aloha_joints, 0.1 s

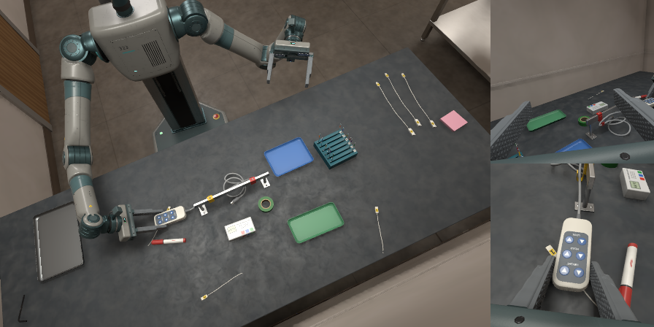R joints 58 22 -34 59 -93 91 -71, 747 -123 25, -4 73 -68, 100 5 0, 55. L joints 1 40 57 126 -85 75 -16, 482 500 298, 90 -44 -7, -44 -90 5, 128. Torso joints 673. Base. Camera 1170 225 1194, -42 3 -90, 28 95 -10
[0.020, 0.693, 0.994, 2.200, -1.488, 1.313, -0.286, 1.00, 1.007, 0.378, -0.599, 1.028, -1.626, 1.581, -1.241, 0.43, 0.673, 0.000, 0.000, 0.000]

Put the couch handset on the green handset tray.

[0.020, 0.693, 0.994, 2.200, -1.488, 1.313, -0.286, 1.00, 1.009, 0.379, -0.599, 1.033, -1.625, 1.583, -1.235, 0.33, 0.673, 0.000, 0.000, 0.000]
